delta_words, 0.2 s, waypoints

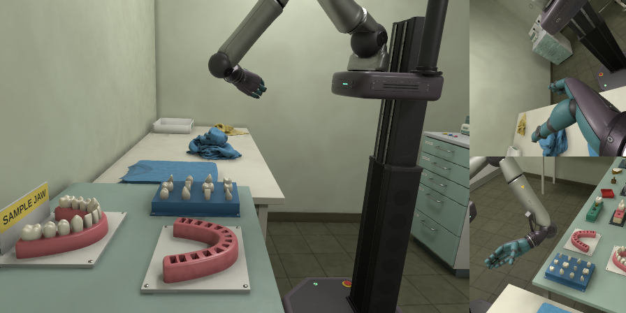R 50 18 1234, -9 7 99, 93 36 6, 96, tips 15 -12 123, 21 106 124, 4 106 125, -13 107 122, -28 104 102. Base. Camera 352, 1 24 97, 100 -4 0

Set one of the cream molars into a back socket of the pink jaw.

R near 1 tipaway 0 B503521500
